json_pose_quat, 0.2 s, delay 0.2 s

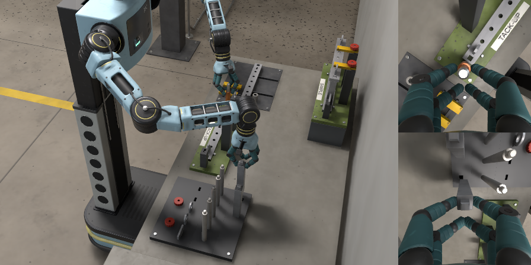R 578 -255 161, 1 0 -100, -100 -1 -1, 17, tips 18 -16 129, 19 17 130, -19 5 126, -19 -5 126. L 402 175 97, 21 -27 -94, -81 -58 -2, 20, tips 18 17 131, 19 -19 131, -19 -9 128, -19 8 128. Base. Camera 779 -1359 1319, -23 70 -68, 95 31 0
{"right": {"position": [0.578, -0.255, 0.161], "rotation": [0.002, -0.711, 0.704, -0.002], "gripper": 0.017, "thumb": [0.018, -0.016, 0.129], "index": [0.019, 0.017, 0.130], "middle": [-0.019, 0.005, 0.126], "ring": [-0.019, -0.005, 0.126]}, "left": {"position": [0.402, 0.175, 0.097], "rotation": [0.070, 0.875, -0.453, 0.159], "gripper": 0.020, "thumb": [0.018, 0.017, 0.131], "index": [0.019, -0.019, 0.131], "middle": [-0.019, -0.009, 0.128], "ring": [-0.019, 0.008, 0.128]}, "base": [0.000, 0.000, 0.000]}

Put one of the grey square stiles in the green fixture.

{"right": {"position": [0.514, -0.186, 0.167], "rotation": [-0.004, -0.710, 0.704, 0.000], "gripper": 0.002, "thumb": [0.018, 0.013, 0.114], "index": [0.019, -0.025, 0.101], "middle": [-0.019, -0.024, 0.105], "ring": [-0.019, 0.024, 0.104]}, "left": {"position": [0.400, 0.176, 0.101], "gripper": 0.028, "thumb": [0.018, 0.022, 0.131], "index": [0.019, -0.022, 0.130], "middle": [-0.019, -0.021, 0.131], "ring": [-0.019, 0.021, 0.131]}}
